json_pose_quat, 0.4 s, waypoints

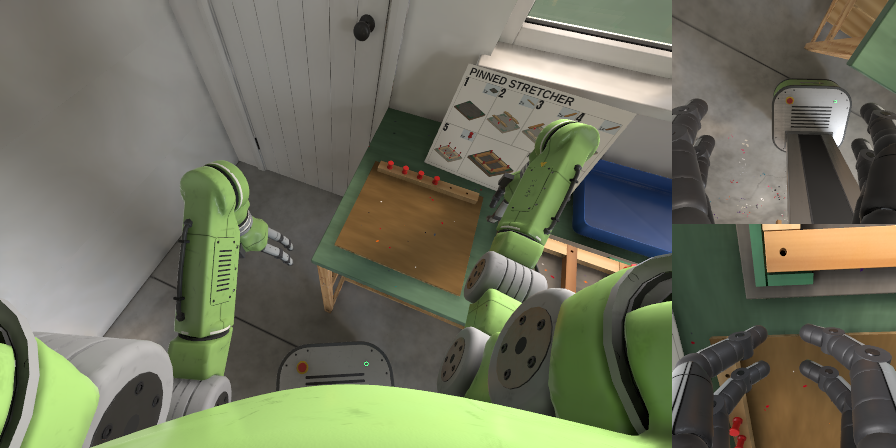R 464 -459 96, -1 0 -100, -89 46 0, 27, tips 19 -21 147, 18 22 147, -18 22 147, -18 -22 147. L 352 163 146, 0 0 -100, 0 -100 0, 126, tips 18 74 147, 18 -74 147, -18 -74 147, -18 74 147. Base. Camera 97 -4 745, 48 -2 -88, -5 -100 0
{"right": {"position": [0.464, -0.459, 0.096], "rotation": [0.004, 0.521, -0.853, 0.000], "gripper": 0.027, "thumb": [0.019, -0.021, 0.147], "index": [0.018, 0.022, 0.147], "middle": [-0.018, 0.022, 0.147], "ring": [-0.018, -0.022, 0.147]}, "left": {"position": [0.352, 0.163, 0.146], "rotation": [0.001, -1.000, 0.000, 0.001], "gripper": 0.126, "thumb": [0.018, 0.074, 0.147], "index": [0.018, -0.074, 0.147], "middle": [-0.018, -0.074, 0.147], "ring": [-0.018, 0.074, 0.147]}, "base": [0.000, 0.000, 0.000]}

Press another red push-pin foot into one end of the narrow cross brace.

{"right": {"position": [0.598, -0.369, 0.090], "rotation": [0.000, 0.522, -0.853, 0.001], "thumb": [0.019, -0.022, 0.147]}, "left": {"rotation": [0.000, -1.000, 0.000, 0.000]}}
